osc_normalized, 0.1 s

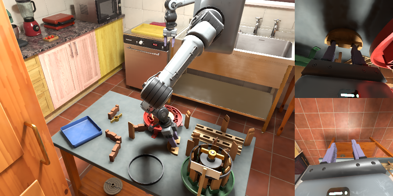R 329 -421 1101, 0 0 -100, -100 1 0, 48. L 111 297 841, -43 -3 -90, 8 -100 0, 49. Base. Camera -6 1154 1731, 25 -78 -58, -95 -31 0

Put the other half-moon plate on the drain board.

[0.000, 0.000, 0.000, 0.000, 0.000, 0.000, -0.02, 0.000, 0.000, 0.000, 0.000, 0.000, 0.000, 0.81, 0.000, 0.000, 0.000]
